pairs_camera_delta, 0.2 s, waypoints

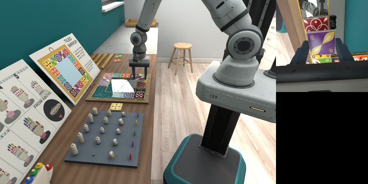R 11 -87 976, 3 84 54, -99 -5 13, 55. Base. Camera 502, -3 -85 -53

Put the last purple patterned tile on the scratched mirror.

position x=+1 y=+30 z=-41 rotation rx=-0.8 ry=-0.5 rz=-0.2 grip=-8 | base forward=+0 left=+0 turn_left=+0.0
